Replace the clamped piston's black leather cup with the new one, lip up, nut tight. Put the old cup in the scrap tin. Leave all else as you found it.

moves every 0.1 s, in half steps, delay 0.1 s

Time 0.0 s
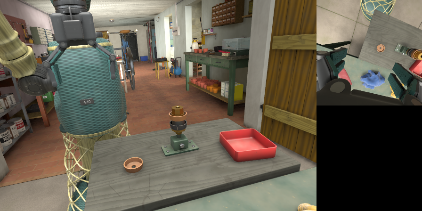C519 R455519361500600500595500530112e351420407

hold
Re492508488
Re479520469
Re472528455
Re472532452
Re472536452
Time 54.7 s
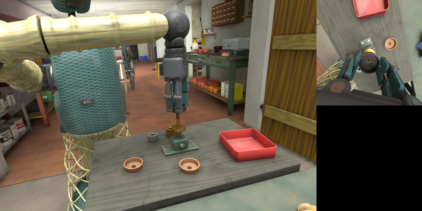C519 R512548393500600500455500411050e397494360

R500500500500538500500e499492502
R500500500500538500500
R500500500498538499500
R500498500498538499500e497490503
R499498502500538500500
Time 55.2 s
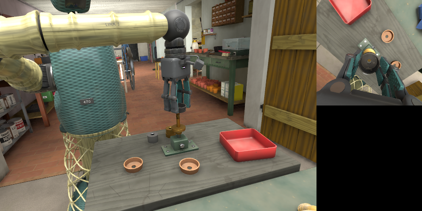C519 R512548393500600500426500432050e396491361

R500500500500538500500
R500500500500538500500e502488504
R502498501500538500500
R500498500500538500500
R500498500500538500500e499490504
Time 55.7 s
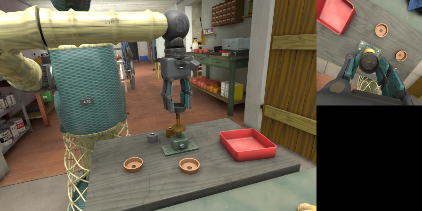C519 R512548393500600500407500463050e396488362

R499500502500538500500
R500502500500538500500
R500500500500538500500e499488504
R502498501500538500500
R500498500500538500500e499488504
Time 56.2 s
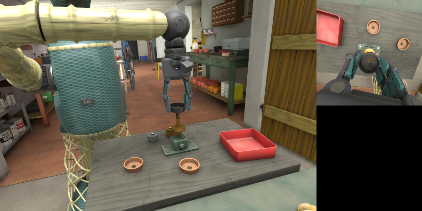C519 R512548393500600500400500499050e396484363

R500498500500538500500
R499500502500538500500
R500500500500538500500e500488506
R502498501500538500500
R500500500500538500500e500488506
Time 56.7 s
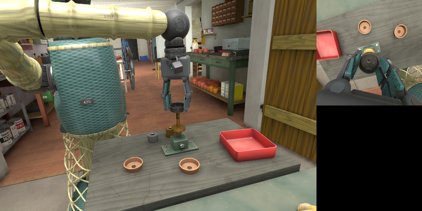C519 R512548393500600500406500535050e396480365

R499500502498538499500
R500500500498538499500
R502498501500538500500e502486507
R502498501500538500500
R500500500500538500500e500488506
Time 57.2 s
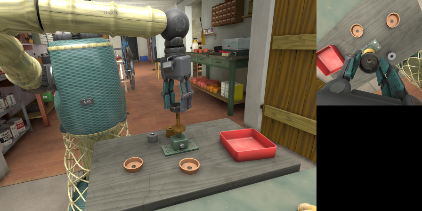C519 R512548393500600500425500566050e395476367

R499498502500538500500
R500498500500538500500
R500498500500538500500e501486508
R500500500500538500500
R500500500500538500500
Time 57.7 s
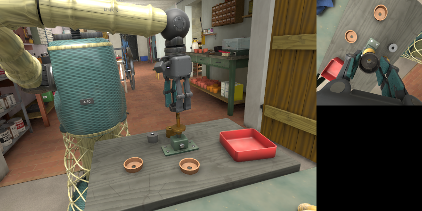C519 R512548393500600500454500589050e396472369

R502498501500538500500e501486508
R500498503500538500500
R498500499500538500500
R498500499500538500500
R502498501500538500500e501486508
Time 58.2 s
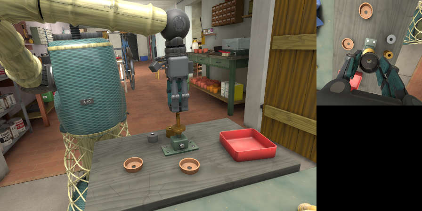C519 R512548393500600500488500599050e396468372

R500500500500540500500
R500500500500540500500
R499498502498538499500e500482513
R500498500498538499500
R500500500500538500500
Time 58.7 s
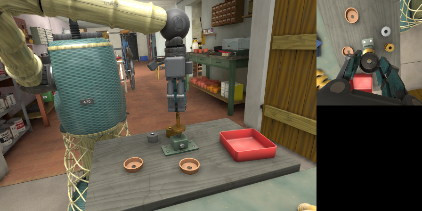C519 R512547393500600500525500597050e396463375

R500498500500538500500e502484513
R502498501500538500500
R500500500500538500500
R500500500500538500500
R502498501500538500500e502484513
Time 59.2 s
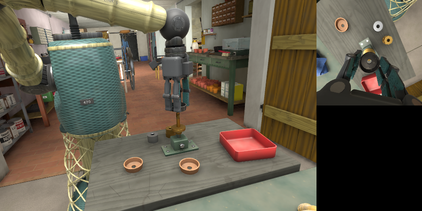C519 R512548393500600500558500581050e397458379

R502498501500538500500
R500500500500538500500
R499500502500538500500e503484515
R499500502500538500500
R500500500500538500500
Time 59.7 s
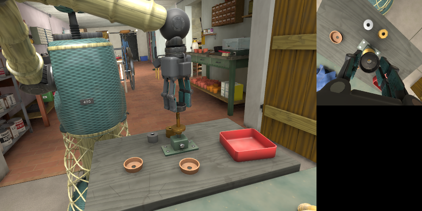C519 R512547393500600500584500555050e398453383

R500498500500538500500e504482517
R500498500498538499500
R500500500498538499500
R500498500500534500500e504486517
R502498501500522500500
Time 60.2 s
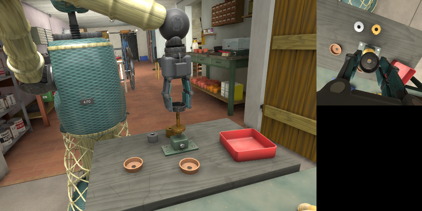C519 R512548393500600499598500521050e399448389

R500500500500508500500
hold
hold
R500500500500516500500
R500500500500532500500
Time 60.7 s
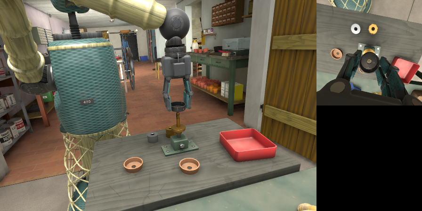C519 R512547393500600500599500512050e400447390

R500498500500538500500e506486518
R500498500500538500500
R500500500500538500500
R502498501500538500500e507484522
R502498501500538500500
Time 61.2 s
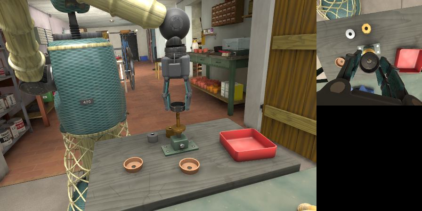C519 R512547393500600500598500478050e401443396

R498500499500538500500
R499500502500538500500e506486524
R500498503498538499500
R500498500498538499500
R500500500500538500500e509488521
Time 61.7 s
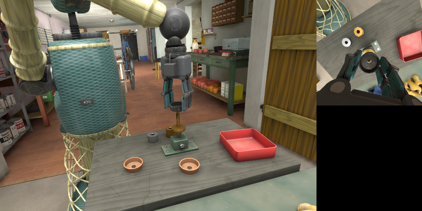C519 R512547393500600500583500445050e403438402

R500500500500538500500
R500500500500538500500
R499498502500538500500
R500498500500538500500e509490523
R502500501500538500500
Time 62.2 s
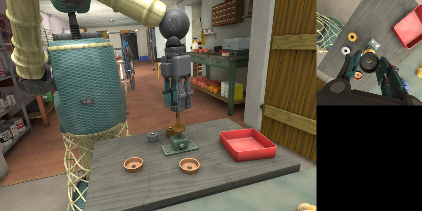C519 R512547393500600500558500419050e406434410

R501500498500538500500e505494512
R500498500500538500500e500498500
R500500500500538500500e498500499
R500500500500538500500e498500499
R500500503500538500500e500498506
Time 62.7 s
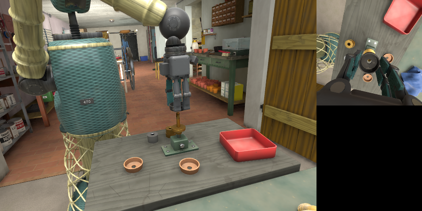C519 R512547393500600500525500403050e407433412

R499498502500538500500e502498507
R500500500500528500500
hold
R500500500
hold
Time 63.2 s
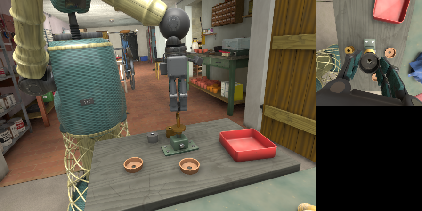C519 R513547393500600500498500400050e408433414

hold
R508492499500490500500
R518486500498480499500
R530490499498472496500e505516478
R538498499497466495500e511526472
R544506495497462495500e517528475
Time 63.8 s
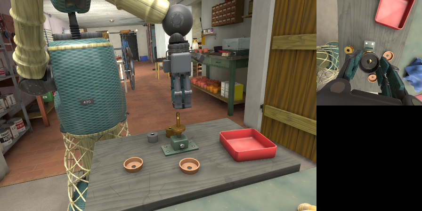C519 R516545393501600499511499401050e408435411

R544510498495462493500e518528479
R544510498495464493500
R541512498495464493500
R542514497495462493500
R542516497492462493500
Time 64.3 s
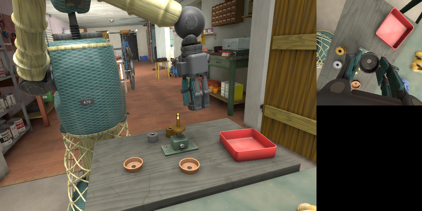C519 R528548392507600497545494411050e414442406

R541516498492464493500e521530481
R541516498494464495500
R539518497493464496500
R539520497493464496500e519544472
R540518500493464496500e514556459
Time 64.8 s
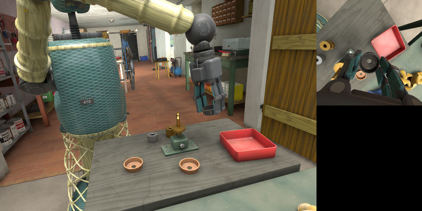C519 R539552391513599494572487432050e420451401

R538518496493464496500e518550470
R538520499493464499500e523540485
R540520500493464499500e528540489
R538524499493464499500e522554477
R535524496493464499500e519560474
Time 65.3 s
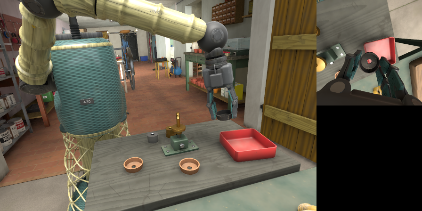C519 R550557391517598493591482462050e426464395

R535524496493464499500e523558480
R534526500492464501500e523562480
R533530502493464502500e523568480
R528532498495466503500e523574480
R515528497495476503500e516556485
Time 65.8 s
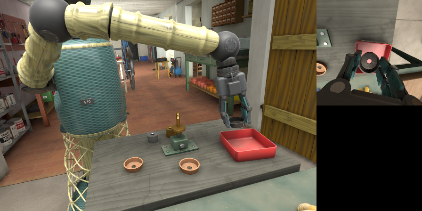C519 R560565390518598493598482496050e432482388

R506522500497484503500e510528495
R502510501499492502500e504508501
hold
hold
hold
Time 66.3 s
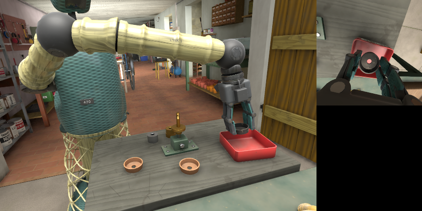C519 R562570390517598493598484510050e434490387

R503508500e504516495
R507520498500502503500e511532496
R507538498503502505500e515550495
R504548498503500508500e516562493
R500546500502498507500e512564489
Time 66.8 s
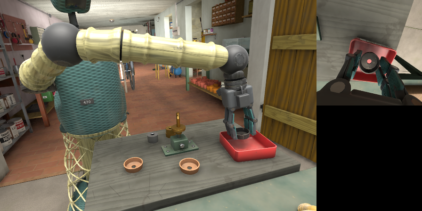C519 R563575390514599494599487509050e436496386

R498536499e508544491
R498522499500500503500e504530495
R500512500e503522497
hold
hold
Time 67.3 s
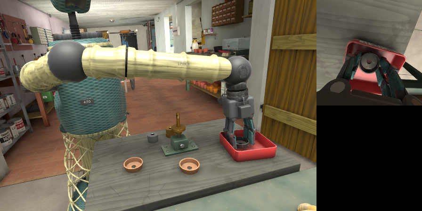C519 R563583390511599495599490510050e438508384

hold
R500500500500500500514
hold
hold
hold
R499496502
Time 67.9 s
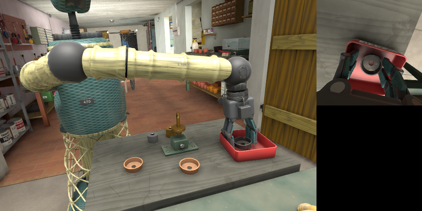C519 R563583390511599495599490510064e438508384

R499484502500500497500
R500470500498498496500
R496452499497488495500
R493442499494476495510e476470488
R481440494493468496500e464470480
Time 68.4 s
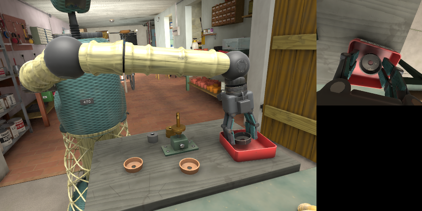C519 R563577390513599494598487514064e436504383

R468446494494464498500e461470475
R460450492494464500500e455470472
R454458489495464503500e457474474
R451464490495464506500e458480475
R448464490495464506500e457484474
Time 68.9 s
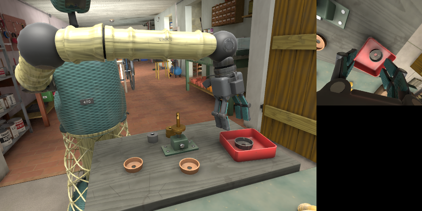C519 R554563388517598493588488545074e425495377

R447466488496464507500
R445470487498464509500
R444474489499464510500
R442476487501464511500e459492478
R441476486501464511500e459498478
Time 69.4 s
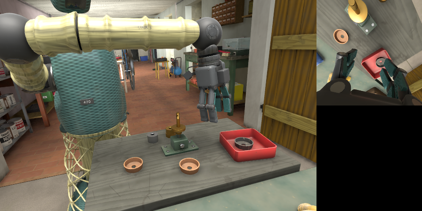C519 R540554385513599495568495573074e413490370

R439480488501464511500e460498479
R439482488501462511500e462496480
R439482488502462513500e462500480
R439486488504464511500e463500482
R439490485502464510500e457498482
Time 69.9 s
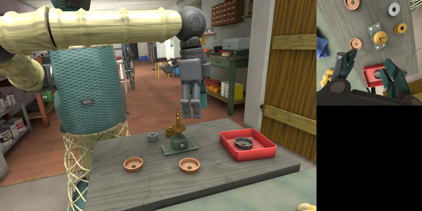C519 R523548381505600498539500592074e401490364

R438492486502464507500e452502480
R439494488502464504500e446508477
R438498486502464501500e441508476
R438500486500464500500e441510476
R438504486499464502500e440514478
